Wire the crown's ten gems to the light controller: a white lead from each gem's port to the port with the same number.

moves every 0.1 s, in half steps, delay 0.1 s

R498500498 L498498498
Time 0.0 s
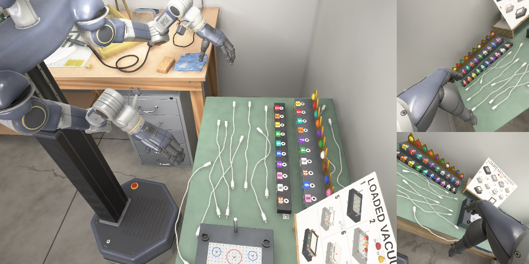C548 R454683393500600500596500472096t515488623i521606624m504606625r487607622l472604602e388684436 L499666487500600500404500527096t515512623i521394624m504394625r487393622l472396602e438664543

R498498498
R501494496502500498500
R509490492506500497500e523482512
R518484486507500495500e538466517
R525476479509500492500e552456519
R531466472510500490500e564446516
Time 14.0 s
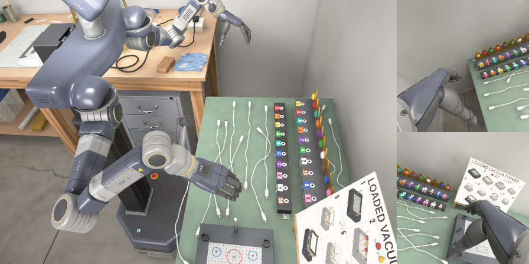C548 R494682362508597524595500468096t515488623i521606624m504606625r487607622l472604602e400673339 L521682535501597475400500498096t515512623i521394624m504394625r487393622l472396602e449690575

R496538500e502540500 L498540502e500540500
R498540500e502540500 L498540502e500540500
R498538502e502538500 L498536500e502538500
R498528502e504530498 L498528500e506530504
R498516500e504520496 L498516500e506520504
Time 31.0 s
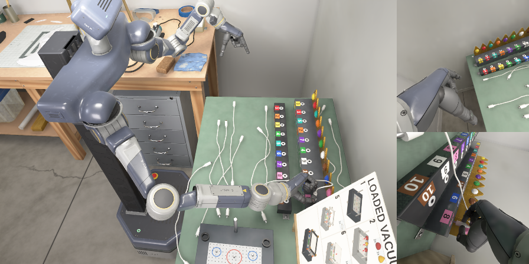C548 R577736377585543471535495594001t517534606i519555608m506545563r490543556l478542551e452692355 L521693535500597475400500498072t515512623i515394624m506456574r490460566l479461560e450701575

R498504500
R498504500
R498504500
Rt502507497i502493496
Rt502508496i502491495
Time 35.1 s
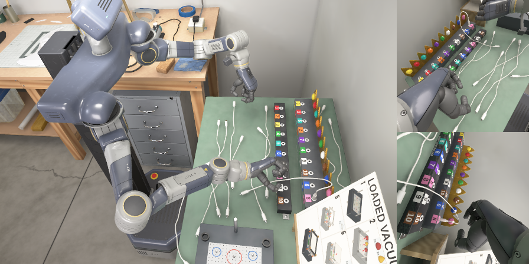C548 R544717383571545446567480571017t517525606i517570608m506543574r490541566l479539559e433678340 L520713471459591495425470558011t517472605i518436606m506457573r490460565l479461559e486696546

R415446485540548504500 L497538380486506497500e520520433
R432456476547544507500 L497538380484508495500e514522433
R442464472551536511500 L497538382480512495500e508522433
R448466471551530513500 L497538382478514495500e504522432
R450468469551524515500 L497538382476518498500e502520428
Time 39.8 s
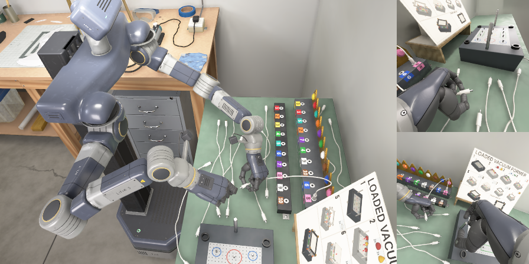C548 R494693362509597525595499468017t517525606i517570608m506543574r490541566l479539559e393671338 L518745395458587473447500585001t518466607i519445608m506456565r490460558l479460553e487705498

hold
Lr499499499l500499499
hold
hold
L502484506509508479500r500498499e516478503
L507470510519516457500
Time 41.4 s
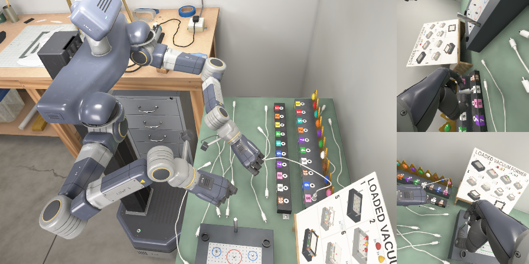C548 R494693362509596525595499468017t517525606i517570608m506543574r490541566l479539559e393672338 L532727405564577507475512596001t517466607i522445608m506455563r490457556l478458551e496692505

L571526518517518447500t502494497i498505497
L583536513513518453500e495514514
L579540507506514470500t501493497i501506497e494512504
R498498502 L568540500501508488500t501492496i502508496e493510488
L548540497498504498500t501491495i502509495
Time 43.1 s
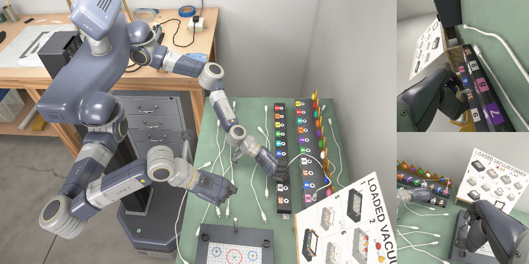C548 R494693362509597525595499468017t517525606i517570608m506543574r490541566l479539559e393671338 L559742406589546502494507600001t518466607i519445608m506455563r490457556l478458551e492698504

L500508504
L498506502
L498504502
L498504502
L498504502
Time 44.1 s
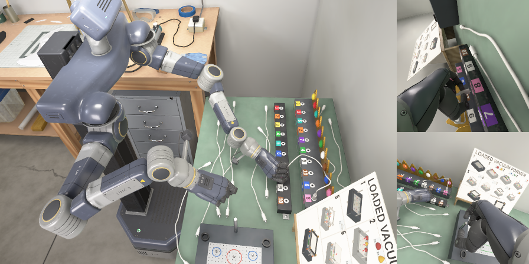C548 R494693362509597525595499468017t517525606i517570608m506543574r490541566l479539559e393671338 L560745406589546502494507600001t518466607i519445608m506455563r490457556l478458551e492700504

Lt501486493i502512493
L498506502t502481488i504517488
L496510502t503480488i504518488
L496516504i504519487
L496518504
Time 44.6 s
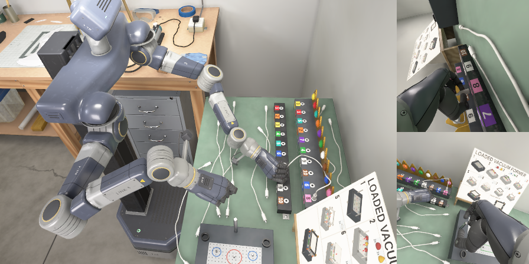C548 R494693362509597525595499468017t517525606i517570608m506543574r490541566l479539559e393671338 L560746407589545502494507600000t517465606i519445608m506455563r490457556l478458551e491701504

L498522504
L498520504
L498520504
R502500502 L498518504
L498510502
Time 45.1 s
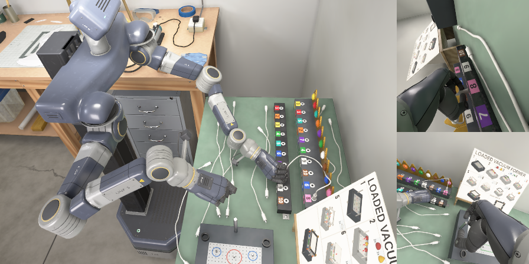C548 R494693362509597525595499468017t517525606i517570608m506543574r490541566l479539559e393671338 L559747407589545502494507600000t516465606i519444608m506455563r490457556l478458551e490702503

L498502502
hold
L498502502
hold
hold
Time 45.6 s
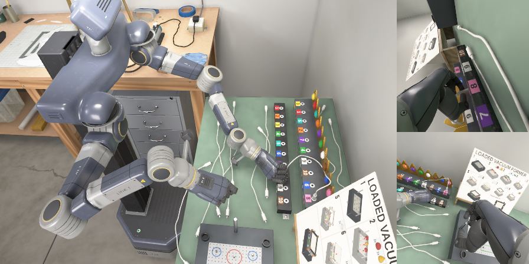C548 R494693362509596525595499468017t517525606i517570608m506543574r490541566l479539559e393671338 L560747407589546502494507600000t517465606i519445608m506455563r490457556l478458551e491701503

L498500502t502485492i503515491
L498498502t501495497i501506497
Lt500501500i500499500
L498498502t500502500i500498500
L498496502t500504501i500497500
L494492500t500505501i500496500
L484488501t499511499i498487499m500501505r500502504l500501504
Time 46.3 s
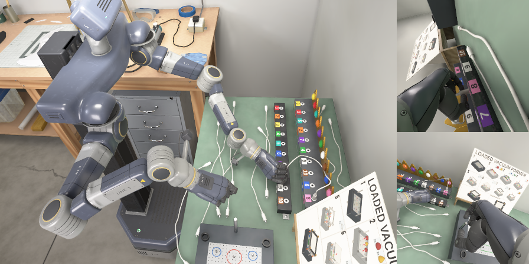C548 R494693362509597525595499468017t517525606i517570608m506543574r490541566l479539559e393671338 L559746407589546502494507600005t517469607i519442609m506455563r490457556l478458551e491701504

L472484502t500506499i499489499m500502507l500501503e506492508
L460476502i499493499m500501509r500502507l501502506
L452468501m500500506r500500504l500500503
L448464501m500499504r500500504l500500503
L450460505500502502500r500500502l500500502
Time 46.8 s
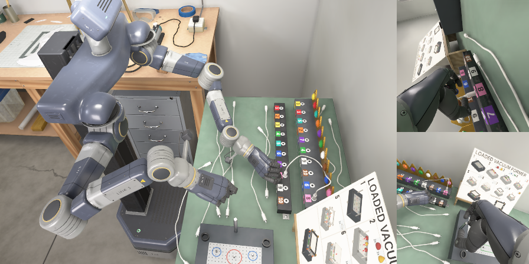C548 R494693362509597525595499468017t517525606i517570608m506543574r490541566l479539559e393671338 L550740406589546502494507600017t517476606i517431608m506457572r490459563l478460556e492700508

L453448521496512506500r500500502
L456432539491520513500m500500501r500500502e519460577
L453416557487518523500l501500501e522436591
L446406569488510531500r500501501
L449412585490500535500
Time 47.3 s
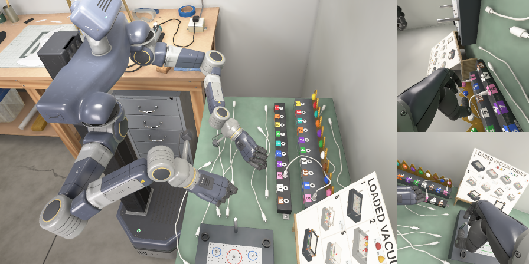C548 R494693362509597525595499468017t517525606i517570608m506543574r490541566l479539559e393671338 L537723415582556488505514599017t517476606i517431608m506456574r490459566l479460559e496688527

L458424599490488537500l500501501
L473444614488476539500e478454594
L484462623486464539500e466474594
L490472629484454537500e455492589
L492474631484446533500e451502577
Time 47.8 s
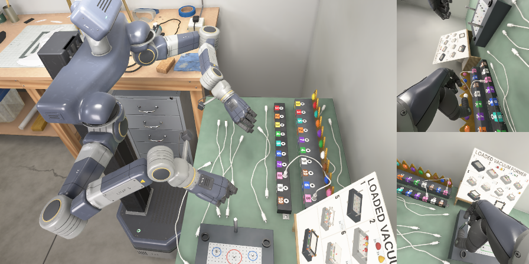C548 R494693362509596525595499468017t517525606i517570608m506543574r490541566l479539559e393671338 L527708444561579494479523595017t517476606i517431608m506456574r490460566l479461560e489678553

L494474631482440531500e448508567
L494474631480438531500e444510564
L494474631476438530500e434514566
L494476633474440528500e426512561
L494476635474444530500e416512563
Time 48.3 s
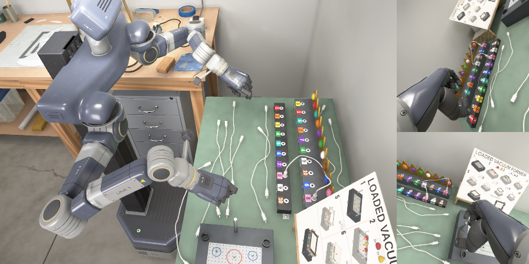C548 R494693362509596525595499468017t517525606i517570608m506543574r490541566l479539559e393671338 L525702479536593503428526564017t517476606i517431608m506456574r490460566l479461560e471681572

L494476637472446530500e409512556
L494476637470450528500e407516544
L494476635470454528500e410516536
L494478631472460528500e420510527
L494480625473464524500e433506516
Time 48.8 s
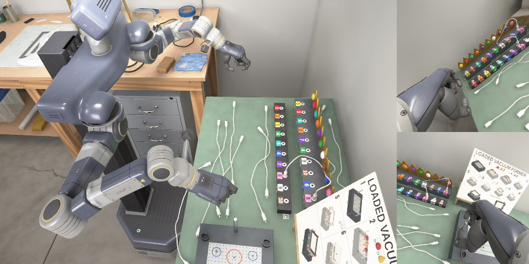C548 R494693362509597525595499468017t517525606i517570608m506543574r490541566l479539559e393671338 L522696515511599487403513518017t517476606i517431608m506456574r490460566l479461560e447685583

L492482605479470519500e447500513
R498500506500500502500 L493486583485480517500
R504510538500502504500 L497492546493490510500
R511520573498504506500e542474491
R516528601498502506500e564470490
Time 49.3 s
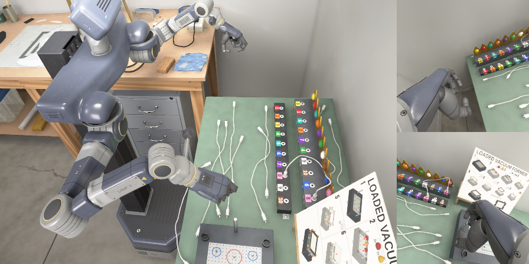C548 R495695368507597525594501467017t517525606i517570608m506543574r490541566l479539559e398669336 L520693536500597474400500498017t517476606i517431608m506456574r490460566l479461560e438685585

R517530617500500506500e586474493 L498500500
R516532625502498506500e602480496
R518532625504498504500e615484507
R518534623506496504500e621496517
R516534623508494503500e622502528
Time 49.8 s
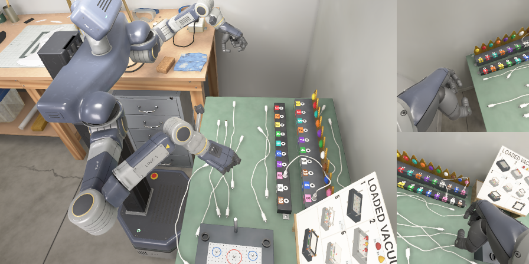C548 R500703400502597526595507468017t517525606i517570608m506543574r490541566l479539559e426664337 L521693536500597474400500498017t517476606i517431608m506456574r490460566l479461560e438685585

R516534623510494501500e617512537 Le502498500
R518534623512494499500e611522547
R518534623514492497500e604528558
R516534623514492497500e594536560
R516534621516492495500e585540571
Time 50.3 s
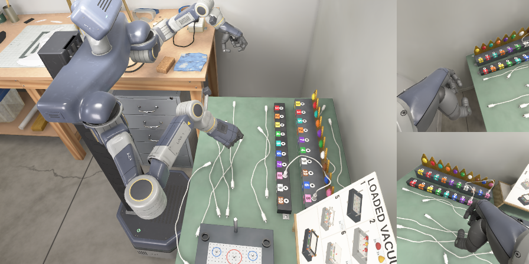C548 R505713435499593535596510475017t517525606i517570608m506543574r490541566l479539559e455670351 L521693536500597474400500498017t517476606i517431608m506456574r490460566l479461560e438685586

R516534621516492493500e575540573
R516534621514494493500e571538584
R516534621511494491500e564540592
R518534623509494491500e556536597
R518534621507494492500e549530603
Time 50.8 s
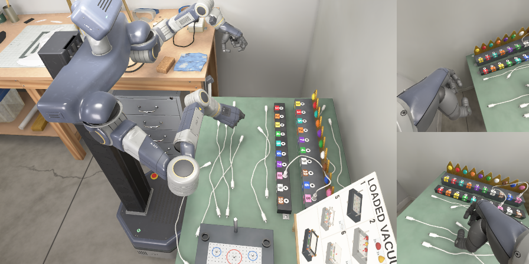C548 R510723469501589546598507483017t517525606i517570608m506543574r490541566l479539559e474680374 L521693536500597474400500498017t517476606i517431608m506456574r490460566l479461560e438685586

R516534621505496492500e541528608
R516536621505496492500e531526612
R517544617504496494500e519528611
R517556609502498494500e509528608
R514572591502500494500e498532598
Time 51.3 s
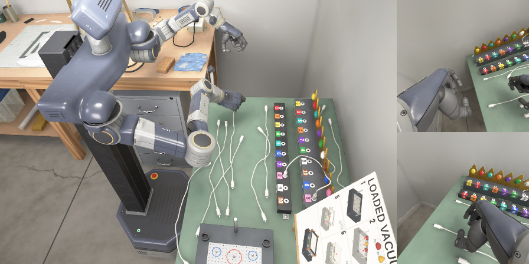C548 R515734502504587550599502488017t517525606i517570608m506543574r490541566l479539559e481687405 L521693536500597474400500498017t517476606i517431608m506456574r490460566l479461560e438685586

R513584573e489534583
R509580554
R506562536500500498500
R505536516
R502512504
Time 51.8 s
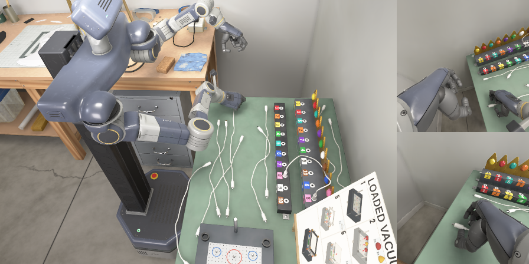C548 R518754519506587550599500488017t517525606i517570608m506543574r490541566l479539559e478695421 L521693536500597474400500498017t517476606i517431608m506456574r490460566l479461560e438685586

hold
hold
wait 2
R500498496
R500498494 L498500496
L498500494
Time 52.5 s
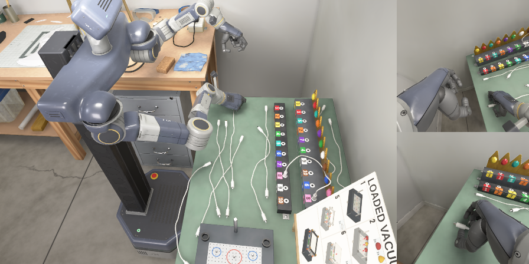C548 R518754519506586550599500488017t517525606i517570608m506543574r490541566l479539559e478695420 L521693536500597474400500498017t517476606i517431608m506456574r490460566l479461560e438685585

R498498496
hold
hold
R498510500t500503500i500497500
R498522502t501505500i501495500
R496524500i501495500
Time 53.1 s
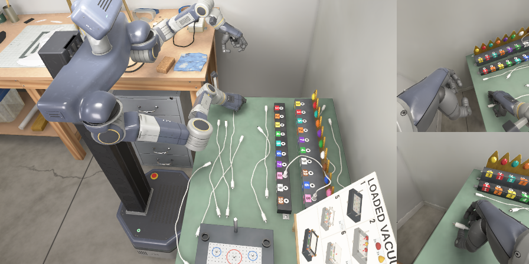C548 R518756519506586550599500488015t517526606i517568608m506543574r490541566l479539559e477696421 L521693535500597474400500498017t517476606i517431608m506456574r490460566l479461560e438685585

R496516498t500503500i500495500
R498506498i500495500
Ri500495500
R498504498t500502500i501495500
Rt500503500i501495500
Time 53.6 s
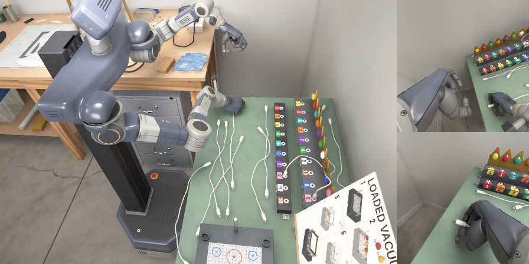C548 R518759519506586550599500488007t518530606i518561608m506543574r490541566l479539559e477697421 L521693535501597474400500498017t517476606i517431608m506456574r490460566l479461560e438685585

Rt500504500i501495500
Rt499504500i500495500
Rt499500500i499500500
R498502498t500504498i501496498m500500499r500500499l500500499
R498496498t501509496i502492495m500500497r500500497l500500497e504492502
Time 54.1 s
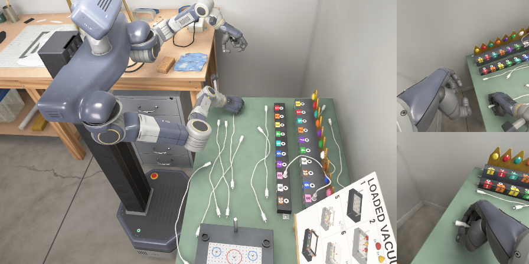C548 R518759519506586550599500488002t518533606i519557608m506543574r490541566l479539559e477697421 L521693535500597474400500498017t517476606i517431608m506456574r490460566l479461560e438685585

R498486498t501512495i502489494e506488500
R498470498t500510496i501491495m500500497r500500497e506486496
R498460498t500506497i501494497m500500497r500500497l501501498e508482496
R498454498t500505498i501495498m500500497l501501498e510480495
R498454498m500500497r500500497l501501498e510480495
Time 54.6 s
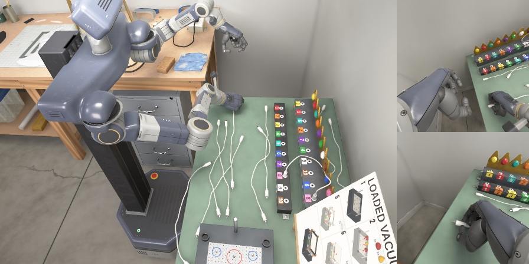C548 R518752519506586550599500488000t518534606i519556607m507543570r490541562l479540556e479693420 L521693535500597474400500498017t517476606i517431608m506456574r490460566l479461560e438685585

R498462498m500500497l500500498e508482498
R498470498m500500497r500501497l500500498
R498482498
Rm500500497r500501497l500501498
hold
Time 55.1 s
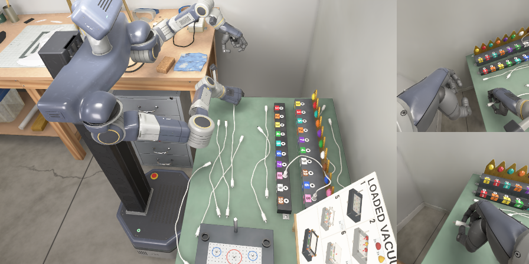C548 R518745519506587550599500488001t518534606i519556608m507543565r490541558l479540553e480690419 L521693535500597474400500498017t517476606i517431608m506456574r490460566l479461560e439685585

hold
Rm500501499r500501499l500501499
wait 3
R504486468488494499500
R514472435476488496500
R520462409465484492500i501494497m500501500r499501500e519446445
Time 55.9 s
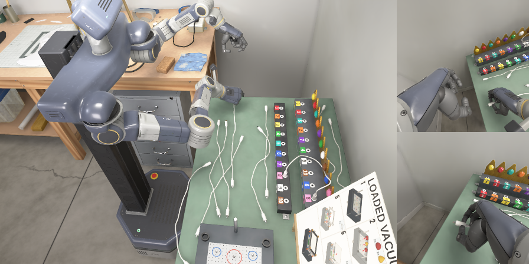C548 R519743515506589545600498491001t518534606i519556608m507544563r490542556l478542551e482688415 L521693536500597474400500498017t517476606i517431608m506456574r490460566l479461560e439685585

R522460396459478491500e516436439
R523456390457472489500e510436431
R523456390455470489500t501506497i502493496e504436430
R523456390455466487500i501494497e498432432
R523456390457464483500t501505498i501495497e489434427
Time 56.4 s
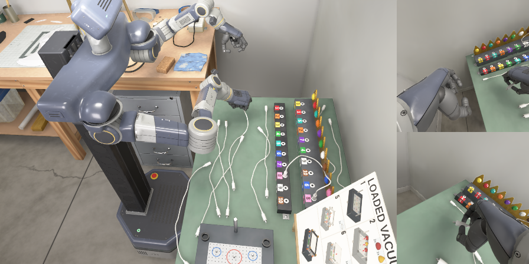C548 R526732485509599510598489517001t518534606i519556608m507545563r490543556l478542551e484670396 L521693535500597474400500498017t517476606i517431608m506456574r490460566l479461560e438685585

R521458388459460479500e479438419
R519460389462458476500e469436414
R521462386464458474500e458442412
R523464386466460470500e448448411
R531476388470462468500e443466413
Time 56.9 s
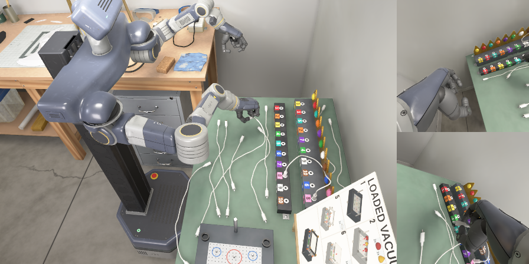C548 R533721454533592481580483557002t518534606i519556608m507545563r490543556l478542551e474654372 L521693535500597474400500498017t517476606i517431608m506456574r490460566l479461560e438685585

R541490387472464468500t500505497i500494497e441484422
R549502389474468468500e443506429
R553508390476472469500t500507497i501493497e448526439
R555510392476476471500t501508496i502492495e450542445
R557512392476478471500t501509496i502491495e453552453
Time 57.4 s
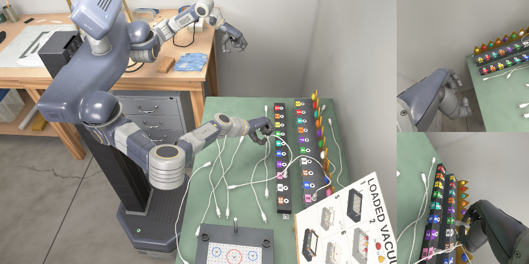C548 R547720423565572475553481583001t518534606i519556608m507545563r490543556l478542551e459656354 L521693535500597474400500498017t517476606i517431608m506456574r490460566l479461560e438685585

R558512394474480472500t501510495i502490494e460562462
R560512396472484472500t501511494i501489493e464570474
R568518408476488475500i501489493
R573528421481492481500
R571532449489496489500
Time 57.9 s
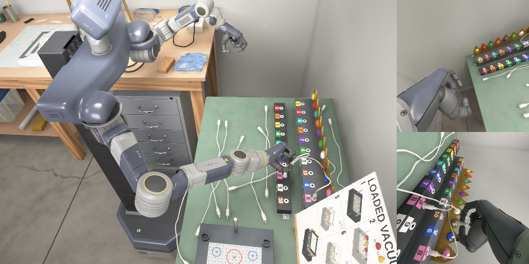C548 R566723396584547472536491593001t516534606i524554607m507545563r490543556l478542551e452676349 L521693535501597474400500498017t517476606i517431608m506456574r490460566l479461560e438685585

R561536478496500494500
R544536493
R526534496500500498500t504511494
R510524497t503510495i498491495
R500514500t503506497i497494497r500500499
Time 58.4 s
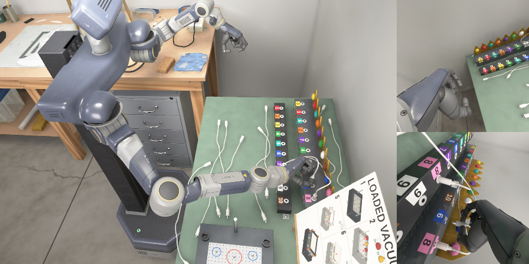C548 R579733391586543471535493594001t517534606i522555607m507545563r490543556l478542551e457689357 L521693535500597474400500498017t517476606i517431608m506456574r490460566l479461560e438685585

R498504500t503505497i499495497
R498502500t502505497i501496498
hold
hold
hold
